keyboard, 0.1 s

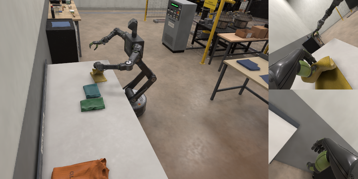R -502 1047 2399, -49 86 -10, -85 -50 -17, 47, tips 15 16 124, 21 78 125, 4 78 125, -13 78 122, -27 80 110. L -336 1063 1878, -19 87 45, 34 49 -80, 3, tips 15 -41 123, 22 -60 126, 3 -59 126, -13 -52 122, -28 -53 109. Base. Camera 2001, 5 58 81, 100 -8 0

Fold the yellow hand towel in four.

L> d4 f7 s8 i1 x3
